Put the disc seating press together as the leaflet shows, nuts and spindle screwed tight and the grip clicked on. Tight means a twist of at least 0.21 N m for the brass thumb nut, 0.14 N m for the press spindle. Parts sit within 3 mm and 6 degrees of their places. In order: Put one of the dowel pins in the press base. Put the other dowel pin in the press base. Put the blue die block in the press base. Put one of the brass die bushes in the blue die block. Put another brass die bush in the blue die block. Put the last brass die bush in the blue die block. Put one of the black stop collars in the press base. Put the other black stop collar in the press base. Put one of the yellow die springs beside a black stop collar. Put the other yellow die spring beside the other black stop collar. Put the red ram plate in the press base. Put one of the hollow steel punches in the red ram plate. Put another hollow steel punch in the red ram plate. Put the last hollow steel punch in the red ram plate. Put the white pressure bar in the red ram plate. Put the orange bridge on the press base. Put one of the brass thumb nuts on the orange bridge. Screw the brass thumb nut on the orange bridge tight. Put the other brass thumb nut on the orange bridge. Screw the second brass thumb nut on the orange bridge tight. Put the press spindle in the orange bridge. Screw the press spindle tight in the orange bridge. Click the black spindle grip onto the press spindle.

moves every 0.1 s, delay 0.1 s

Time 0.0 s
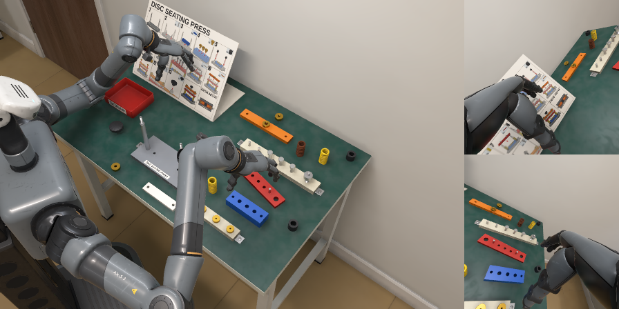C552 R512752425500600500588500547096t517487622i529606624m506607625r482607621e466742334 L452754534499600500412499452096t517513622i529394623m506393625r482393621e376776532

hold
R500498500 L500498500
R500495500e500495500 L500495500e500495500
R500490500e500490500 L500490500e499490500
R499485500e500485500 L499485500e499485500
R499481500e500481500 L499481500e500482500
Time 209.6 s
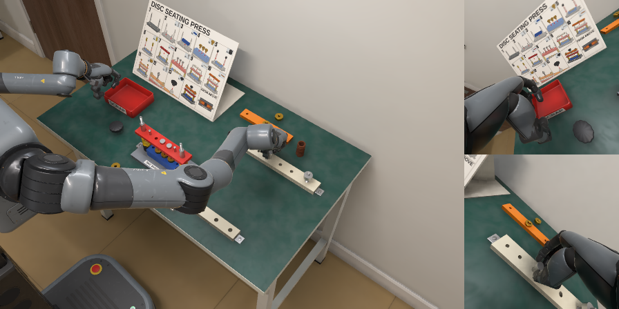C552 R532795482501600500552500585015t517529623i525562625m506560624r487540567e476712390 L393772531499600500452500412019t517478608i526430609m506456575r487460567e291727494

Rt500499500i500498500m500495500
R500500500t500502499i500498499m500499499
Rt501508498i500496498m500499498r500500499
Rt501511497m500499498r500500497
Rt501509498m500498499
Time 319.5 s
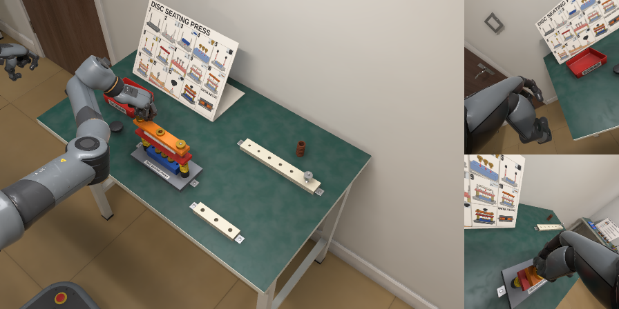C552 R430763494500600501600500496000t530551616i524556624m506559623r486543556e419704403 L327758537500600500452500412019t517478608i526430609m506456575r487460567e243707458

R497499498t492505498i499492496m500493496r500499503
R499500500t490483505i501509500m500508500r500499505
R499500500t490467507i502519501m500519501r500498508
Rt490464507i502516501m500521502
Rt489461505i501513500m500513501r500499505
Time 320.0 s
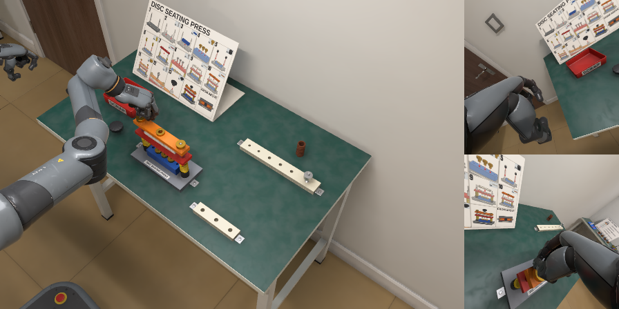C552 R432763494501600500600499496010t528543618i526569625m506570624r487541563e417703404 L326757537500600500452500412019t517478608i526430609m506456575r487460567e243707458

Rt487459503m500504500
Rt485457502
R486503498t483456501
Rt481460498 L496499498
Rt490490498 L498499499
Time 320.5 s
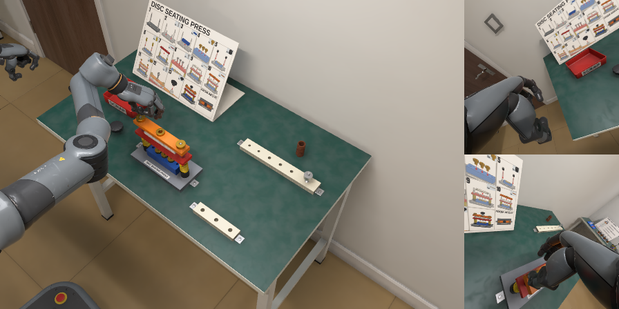C552 R431763494500600500600500496061t515501622i526578624m506578624r487541566e417704404 L326757537500600500452500412019t517478608i526430609m506456575r487460567e243707458

R502500499t503515502 L502499500
Rt507522503
R501501500 L502500500
hold
hold
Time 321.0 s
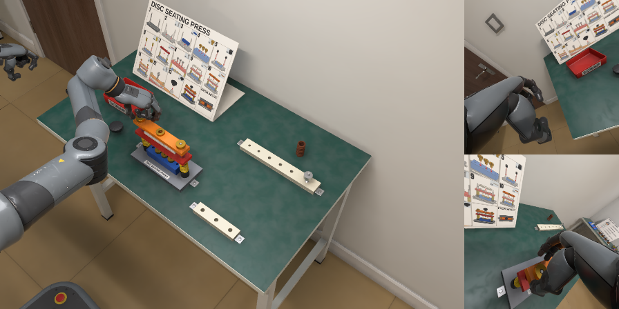C552 R431763494500600500600500497048t516514623i526578624m506578624r487541566e418704404 L327757537500600500452500412019t517478608i526430609m506456575r487460567e243707458

R499493500e503492501 L499500499
R500486500e505490501
R503478496
R505474490
R509471482
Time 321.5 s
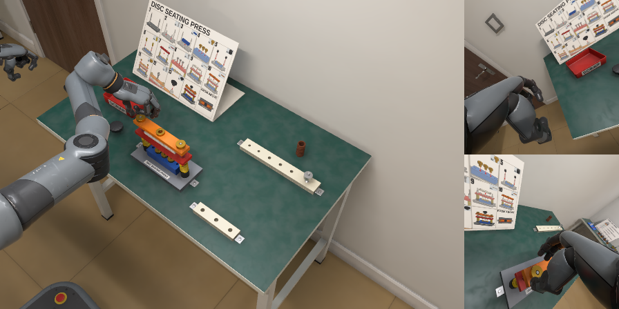C552 R431756493500600500600500497046t516515623i526578624m506578624r487541566e423700402 L326757536500600500452500412019t517478608i526430609m506456575r487460567e243707458

R512472475
R514477473
R513483475499501500500
R511492479
R508500483
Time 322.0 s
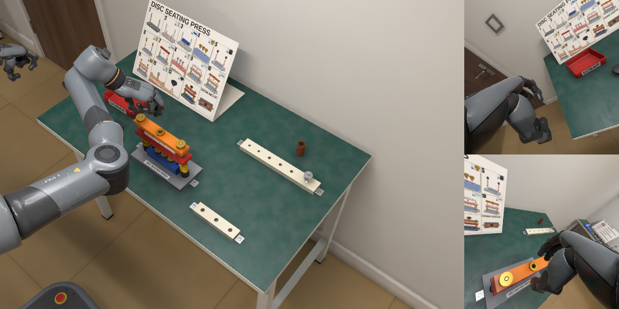C552 R438744480500600501600500496046t516515623i526578624m506578624r487541566e435698391 L326757536500600500452500412019t517478608i526430609m506456575r487460567e243707458

R505505489e508500490
R503506495
R501505499
R500503500
hold
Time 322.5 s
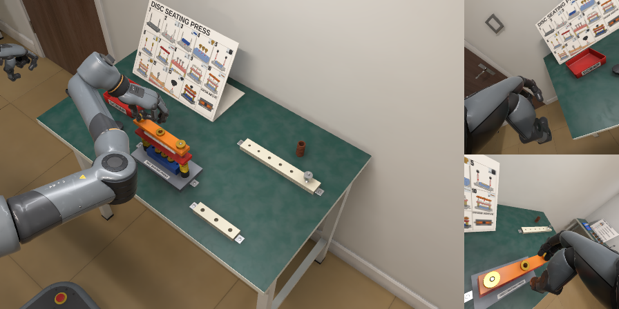C552 R440746476500600500600500496046t516515623i526578624m506578624r487541566e437699389 L326757536500600500452500412019t517478608i526430609m506456575r487460567e243707458

hold
hold
B503500500
B512500500
B524500500
B537500500
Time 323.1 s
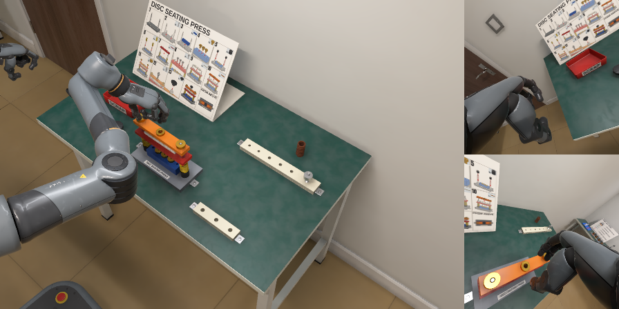C552 R441745478501600500600499496046t516515623i526578624m506578624r487541566e441699392 L328756538500600500452501412019t517478608i526430609m506456575r487460567e247707462

B547500500
B555500500
B560500499
B561500499
B560500500
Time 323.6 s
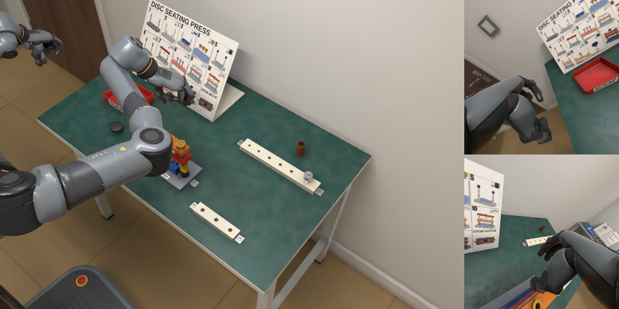C552 R462746499500600500600500496046t516515623i526578624m506578624r487541566e461699413 L348757559500600500452500412019t517478608i526430609m506456575r487460567e267707484

B556500500
B549500500
B539500500
B528500500
B515500500
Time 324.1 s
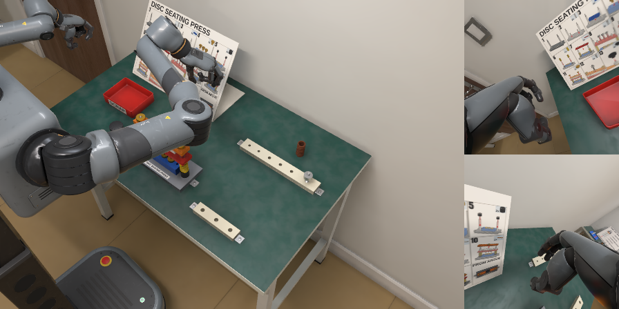C552 R480747517500600500600500496046t516515623i526578624m506578624r487541566e476699429 L366758578500600500452499412019t517478608i526430609m506456575r487460567e282707499

hold
hold
hold
hold
hold
